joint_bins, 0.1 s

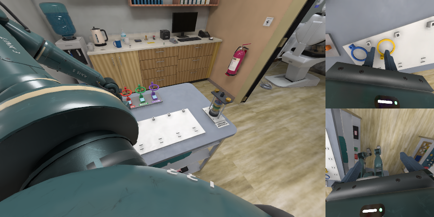R joints 133 56 -105 118 -59 98 -119, 351 -224 359, 0 0 -100, 0 -100 0, 110. L joints 21 123 -68 127 -86 39 45, 190 488 92, 0 0 -100, 58 -81 0, 27. Torso joints 433. Base. Head 46 44. Camera 86 59 545, 50 52 -69, 72 -69 0

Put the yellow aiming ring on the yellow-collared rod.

128 128 128 128 128 128 128 255 124 124 122 139 98 122 149 63 128 128 128 128 128 128
